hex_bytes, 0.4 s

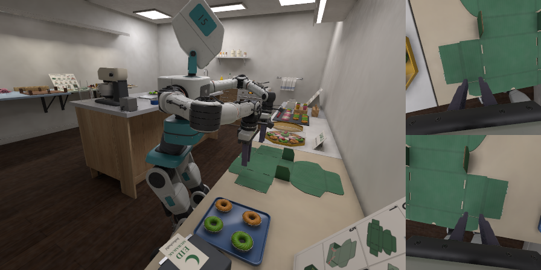R 215 398 761, 7 99 10, -49 12 -86, 32. L 376 399 1045, -4 99 -11, -49 -12 -86, 32. Base. Camera 1290, 1 34 94, 100 -4 0

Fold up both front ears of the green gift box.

6198F09A77B18097EBC026127319B58287EA7F5C09800800800
